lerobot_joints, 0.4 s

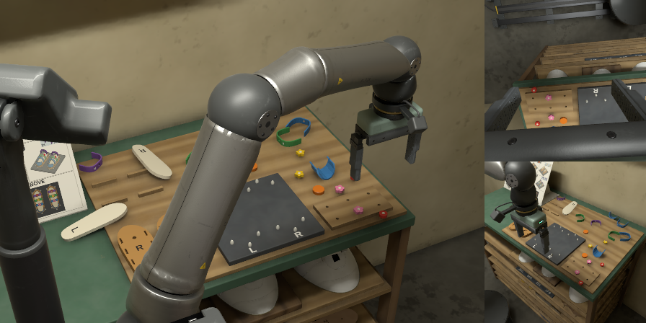R joints 74 24 2 81 -1 74 -71, 210 -521 288, 0 0 -100, 0 100 0, 110. Torso joints 542. Base. Camera -689 180 1141, 72 -33 -61, -42 -91 -1
{"j1.pos": 73.7, "j2.pos": 24.5, "j3.pos": 2.4, "j4.pos": 81.3, "j5.pos": -1.0, "j6.pos": 74.3, "j7.pos": -71.2, "grip.pos": 100, "t1.pos": 541.9, "forward.pos": 0.0, "left.pos": 0.0, "turn_left.pos": 0.0}

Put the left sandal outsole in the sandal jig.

{"j1.pos": 72.7, "j2.pos": 23.6, "j3.pos": 2.6, "j4.pos": 83.5, "j5.pos": -1.1, "j6.pos": 72.9, "j7.pos": -69.9, "grip.pos": 100, "t1.pos": 541.9, "forward.pos": 0.0, "left.pos": 0.0, "turn_left.pos": 0.0}
